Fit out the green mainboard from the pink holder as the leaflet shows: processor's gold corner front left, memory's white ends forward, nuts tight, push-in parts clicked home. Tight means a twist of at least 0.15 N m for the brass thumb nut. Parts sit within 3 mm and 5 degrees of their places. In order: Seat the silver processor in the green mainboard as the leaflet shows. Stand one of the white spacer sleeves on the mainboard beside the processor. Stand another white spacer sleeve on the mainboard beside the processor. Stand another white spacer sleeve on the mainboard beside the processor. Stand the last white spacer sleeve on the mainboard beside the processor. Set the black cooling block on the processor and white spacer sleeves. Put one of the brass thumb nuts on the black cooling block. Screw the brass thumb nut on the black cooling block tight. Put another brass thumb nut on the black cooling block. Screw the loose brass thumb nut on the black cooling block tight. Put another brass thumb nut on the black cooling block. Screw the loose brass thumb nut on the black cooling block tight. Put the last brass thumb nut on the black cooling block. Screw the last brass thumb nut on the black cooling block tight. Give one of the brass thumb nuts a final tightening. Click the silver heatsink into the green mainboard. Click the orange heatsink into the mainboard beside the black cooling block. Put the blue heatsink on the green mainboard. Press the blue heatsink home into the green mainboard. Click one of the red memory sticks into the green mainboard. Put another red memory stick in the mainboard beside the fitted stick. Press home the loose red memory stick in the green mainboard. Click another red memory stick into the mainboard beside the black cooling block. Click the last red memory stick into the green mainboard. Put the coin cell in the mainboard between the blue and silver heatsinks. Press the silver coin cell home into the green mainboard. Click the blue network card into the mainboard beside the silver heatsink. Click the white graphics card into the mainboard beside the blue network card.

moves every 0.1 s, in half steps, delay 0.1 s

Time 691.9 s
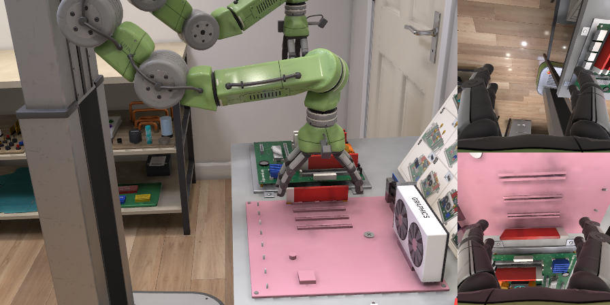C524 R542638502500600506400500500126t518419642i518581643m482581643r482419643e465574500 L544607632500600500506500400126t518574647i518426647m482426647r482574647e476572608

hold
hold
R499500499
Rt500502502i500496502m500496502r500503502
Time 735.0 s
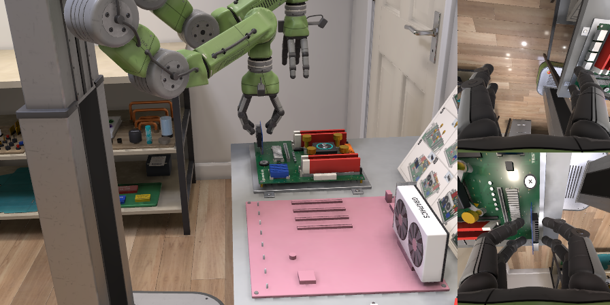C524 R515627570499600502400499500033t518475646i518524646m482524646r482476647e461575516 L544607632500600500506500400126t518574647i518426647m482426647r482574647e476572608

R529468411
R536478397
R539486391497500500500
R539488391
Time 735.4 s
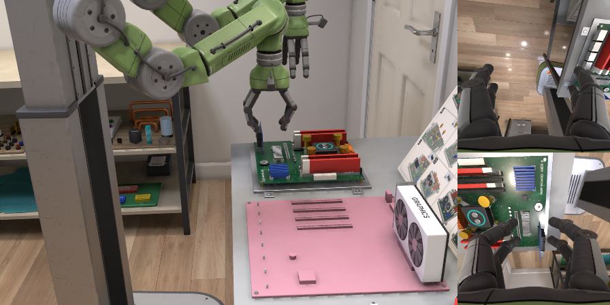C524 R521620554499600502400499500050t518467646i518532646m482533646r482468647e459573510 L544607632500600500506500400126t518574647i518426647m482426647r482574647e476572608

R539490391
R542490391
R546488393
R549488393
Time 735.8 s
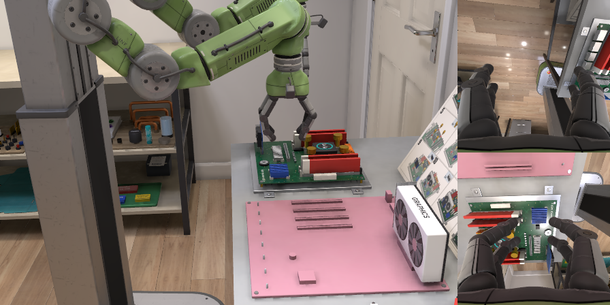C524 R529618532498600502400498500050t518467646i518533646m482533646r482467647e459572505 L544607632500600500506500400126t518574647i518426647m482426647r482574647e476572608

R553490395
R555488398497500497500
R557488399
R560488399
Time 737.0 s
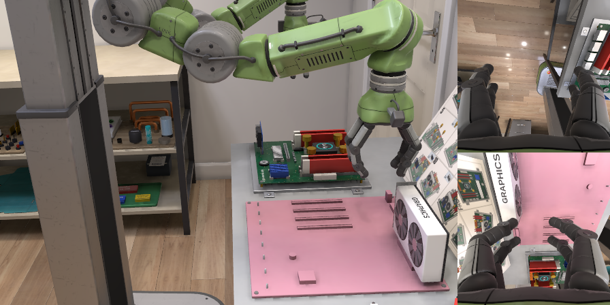C524 R567612471499600501400499499050t518467646i518533646m482533646r482467647e493558489 L544607632500600500506500400126t518574647i518426647m482426647r482574647e476572608

R551500431
R536508451
R520518474
R507520490
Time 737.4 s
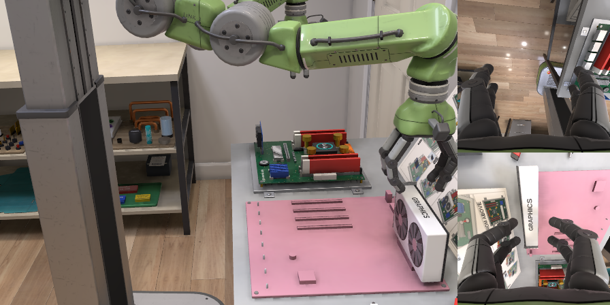C524 R578612457499600501400499499050t518467646i518533646m482533646r482467647e505549481 L544607632500600500506500400126t518574647i518426647m482426647r482574647e476572608

R500514500
hold
hold
hold
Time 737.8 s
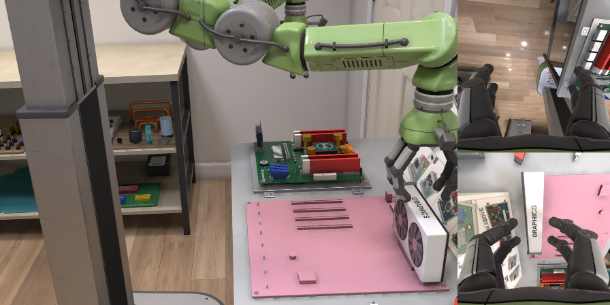C524 R579615455500600500400500499050t518467646i518533646m482533646r482467647e506549480 L544607632500600500506500400126t518574647i518426647m482426647r482574647e476572608

hold
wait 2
R497512500
R496524501499502499500
R496534501
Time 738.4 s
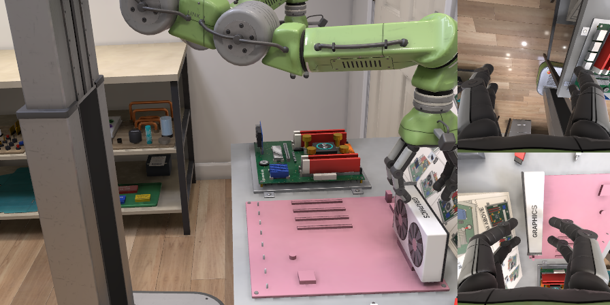C524 R579616455500600500400500499050t518467646i518533646m482533646r482467647e506550480 L544607632500600500506500400126t518574647i518426647m482426647r482574647e476572608

R497534503
R497528500
R497520500
hold
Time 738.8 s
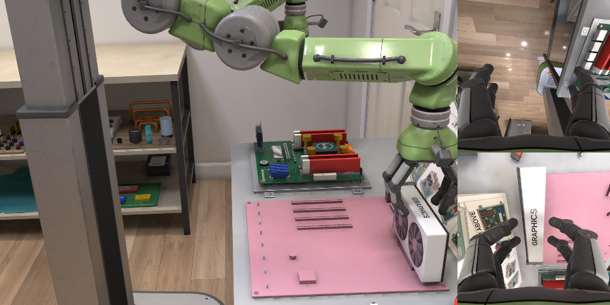C524 R579623456500600500400500500050t518467646i518533646m482533646r482467647e505552480 L544607632500600500506500400126t518574647i518426647m482426647r482574647e476572608

hold
hold
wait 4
Rt500505500i500495500m500495500r500505500
hold
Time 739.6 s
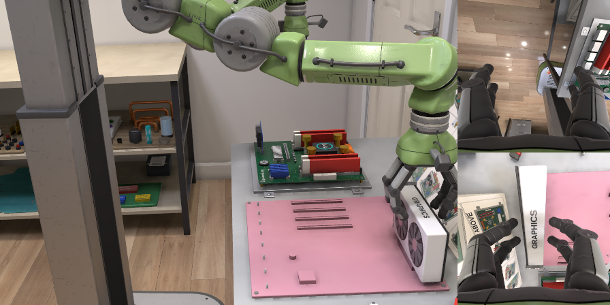C524 R579624455501600500400501500050t518467646i518533646m482533646r482467647e505552480 L544607632500600500506500400126t518574647i518426647m482426647r482574647e476572608

Rt500505500m500495500r500505500
Rt500505500i500495500m500495500r500505500
Rt500505500m500495500r500505500
Rt500505500i500496500m500495500r500505500
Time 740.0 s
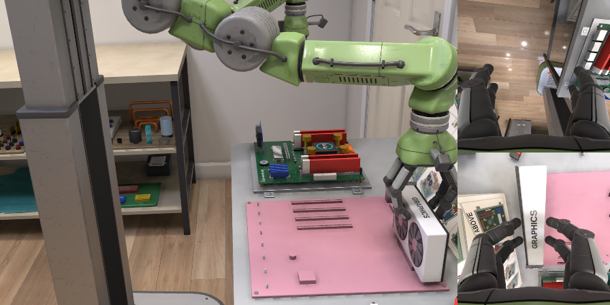C524 R579624455501600500400501500037t518474646i518527646m482526646r482474647e505552480 L544607632500600500506500400126t518574647i518426647m482426647r482574647e476572608

Rt500499500i500496500m500495500r500505500
Rt500501500i500499500m500498500r500502500
Rt500513495i500482494m500481493r500519493
Rt500526490i500466485m500465484r500535483
Rt500532484i500457475m500456474r500545473
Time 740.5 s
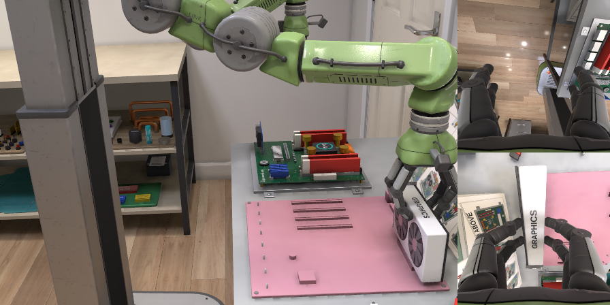C524 R579624455500600500400500500031t518477646i518523646m482524646r482477646e505552480 L544607632500600500506500400126t518574647i518426647m482426647r482574647e476572608

Rr500544475
Ri500458476m500457475r500543475
Rt500530485
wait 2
R496484501
R496470504
R493456510500500500500
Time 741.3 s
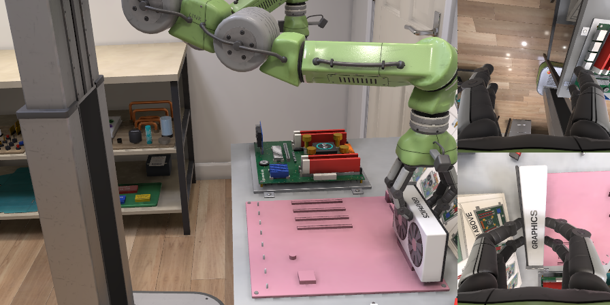C524 R579624456500600500400500500029t518478646i518523646m482523646r482478646e505552480 L544607632500600500506500400126t518574647i518426647m482426647r482574647e476572608

R482450522
R467454547
R449460571
R437470588
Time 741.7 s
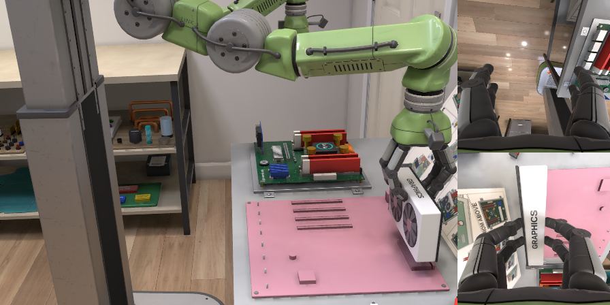C524 R576615460501600500400501500029t518478646i518523646m482523646r482478646e501554483 L544607632500600500506500400126t518574647i518426647m482426647r482574647e476572608

R435480595
R434488596
R434488596
R435488598
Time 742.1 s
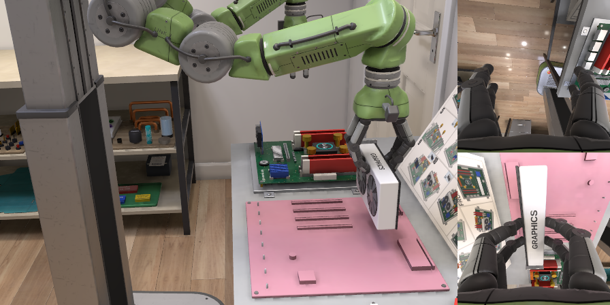C524 R563611479501600499400501500029t518478646i518523646m482523646r482478646e487561493 L544607632500600500506500400126t518574647i518426647m482426647r482574647e476572608

R436490599
R439490599
R442488602
R445488602
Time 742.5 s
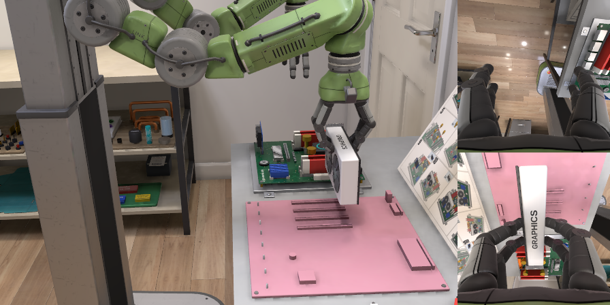C524 R550609499501600499400501500029t518478646i518523646m482523646r482478646e474564500 L544607632500600500506500400126t518574647i518426647m482426647r482574647e476572608

R447488605
R453488606
R457486607
R460488610
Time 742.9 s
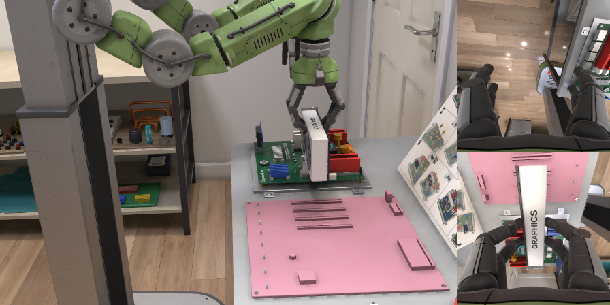C524 R540607520501600499400501500029t518478646i518523646m482523646r482478646e467565505 L544607632500600500506500400126t518574647i518426647m482426647r482574647e476572608

R463488610
R465490610
R467494609
R467506606
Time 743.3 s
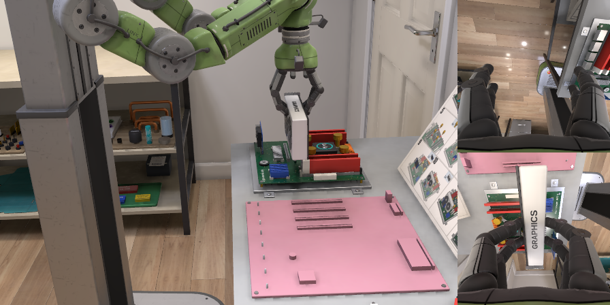C524 R533605543501600499400501500029t518478646i518523646m482523646r482478646e467565511 L544607632500600500506500400126t518574647i518426647m482426647r482574647e476572608

R470518595
R479532571
R487540545
R492538521
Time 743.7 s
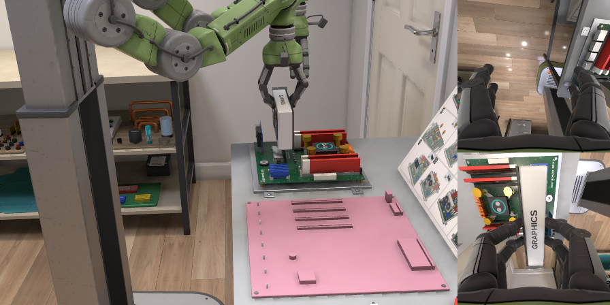C524 R528611564500600499400500500029t518478646i518523646m482523646r482478646e469568519 L544607633500600500506500400126t518574647i518426647m482426647r482574647e476572608

R496528504
R497512497
R497502497
hold
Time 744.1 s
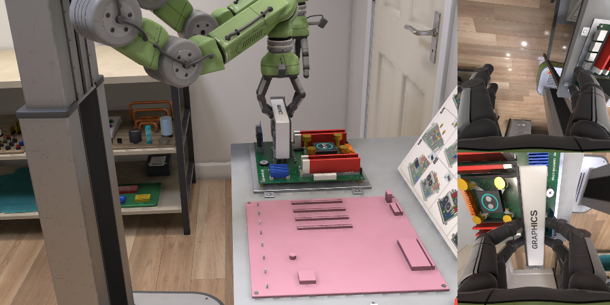C524 R527616565500600499400500500029t518478646i518523646m482523646r482478646e468570519 L544607632500600500506500400126t518574647i518426647m482426647r482574647e476572608

hold
hold
R499496499
R500496497
hold
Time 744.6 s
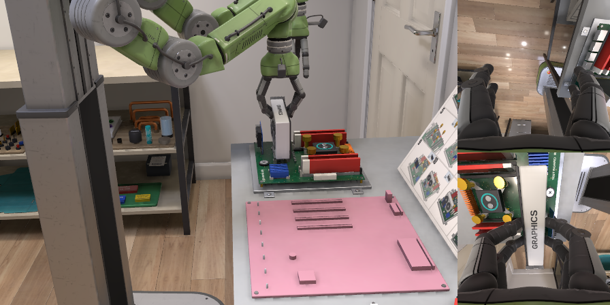C524 R527616565500600500400500500029t518478646i518523646m482523646r482478646e468570518 L544607632500600500506500400126t518574647i518426647m482426647r482574647e476572608

hold
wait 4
R499504499
R499512499501498499500
R496516498
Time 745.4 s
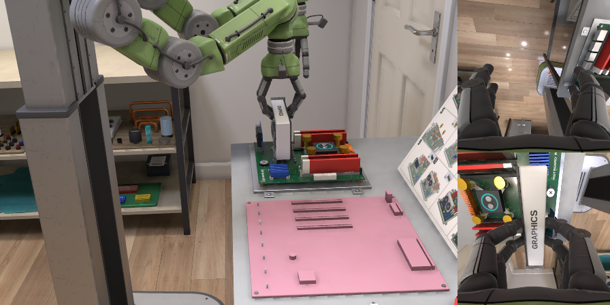C524 R528618565500600500400500500029t518478646i518523646m482523646r482478646e468571518 L544607632500600500506500400126t518574647i518426647m482426647r482574647e476572608

R496514498
R496514496
R496514496
R495516494
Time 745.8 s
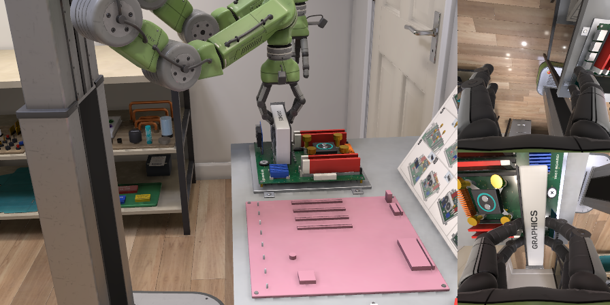C524 R527620565501600500400501499029t518478645i518523646m482523646r482478646e468572518 L544607632500600500506500400126t518574647i518426647m482426647r482574647e476572608

R493520493
R495520494
hold
hold
R495510494
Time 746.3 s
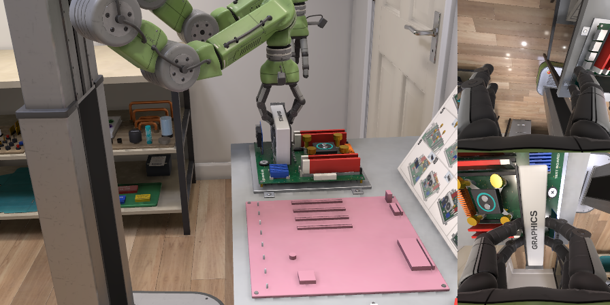C524 R527620566501600501400501499029t518478645i518523645m482523645r482478646e467572518 L544607632500600500506500400126t518574647i518426647m482426647r482574647e476572608

R496502496
R497496497
R499492499
hold
